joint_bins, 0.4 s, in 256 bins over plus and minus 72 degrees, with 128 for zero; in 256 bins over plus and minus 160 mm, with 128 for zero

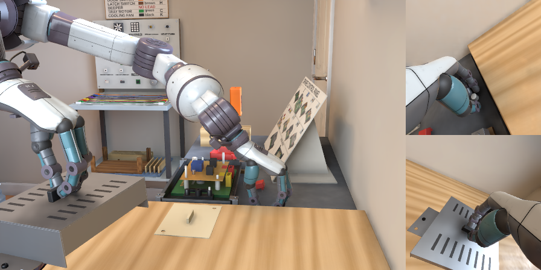R joints 78 97 -68 119 55 -52 57, 579 -578 203, 7 -1 -100, 94 -34 7, 4, tips 21 48 153, 34 71 154, 8 73 154. L joints 92 8 -95 63 39 -58 73, 885 -116 -18, 3 0 -100, -100 0 -3, 21, tips 21 -35 154, 34 -77 155, 9 -77 154. Torso joints 503. Base. Camera 910 -1203 448, -16 95 -25, 99 16 -2

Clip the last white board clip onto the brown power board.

128 128 128 128 128 128 128 0 128 128 128 128 128 128 128 128 128 128 128 128 128 128 128 128 8 128 122 128 128 134 128 128 133 128 128 128 128 128
